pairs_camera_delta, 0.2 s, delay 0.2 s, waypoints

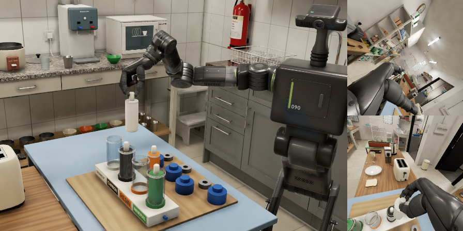R -149 -79 1397, -5 99 -11, -100 -5 1, 11, tips 15 31 124, 24 58 126, 6 58 125, -10 42 56, -22 42 51. L 480 33 1035, -96 -26 14, 21 -28 94, 96, tips 15 12 123, 21 -106 124, 4 -106 125, -13 -107 122, -28 -104 102. Base. Camera 1610, 4 -94 -35

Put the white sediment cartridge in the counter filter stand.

R: position x=-61 y=+2 z=+44 rotation rx=+0.2 ry=+3.9 rz=+1.8 grip=-11 thumb thumb_x=+2 thumb_y=+17 thumb_z=-5 index index_x=-2 index_y=-10 index_z=-4 middle middle_x=+0 middle_y=-6 middle_z=-3 ring ring_x=+0 ring_y=+0 ring_z=+0 little little_x=+0 little_y=+0 little_z=+0 | L: position x=+0 y=+0 z=-1 rotation rx=+0.0 ry=+0.0 rz=+0.1 | base forward=+1 left=+0 turn_left=+0.0
